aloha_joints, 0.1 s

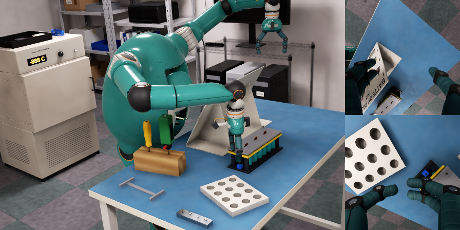R joints 78 65 -65 92 -87 85 102, 500 -251 116, -3 10 -99, -53 84 10, 14, tips 0 -16 130, 12 15 131, -12 15 130. L joints 120 99 -94 102 -67 97 51, 396 413 321, -1 -1 -100, 91 40 -1, 100, tips 0 59 145, 12 -58 147, -12 -58 147. Torso joints 473. Base. Camera 1057 -1516 793, -50 79 -35, 86 51 -8
[2.100, 1.732, -1.646, 1.785, -1.177, 1.701, 0.891, 0.79, 0.000, 0.059, 0.145, 0.012, -0.058, 0.147, -0.012, -0.058, 0.147, 1.360, 1.126, -1.126, 1.606, -1.521, 1.479, 1.776, 0.11, 0.000, -0.016, 0.130, 0.012, 0.015, 0.131, -0.012, 0.015, 0.130, 0.473, 0.000, 0.000, 0.000]

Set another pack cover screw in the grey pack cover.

[2.100, 1.731, -1.646, 1.785, -1.178, 1.701, 0.891, 0.79, 0.000, 0.059, 0.145, 0.012, -0.058, 0.147, -0.012, -0.058, 0.147, 1.312, 1.233, -1.107, 1.603, -1.493, 1.476, 1.677, 0.11, 0.000, -0.016, 0.130, 0.012, 0.015, 0.131, -0.012, 0.015, 0.130, 0.473, 0.000, 0.000, 0.000]
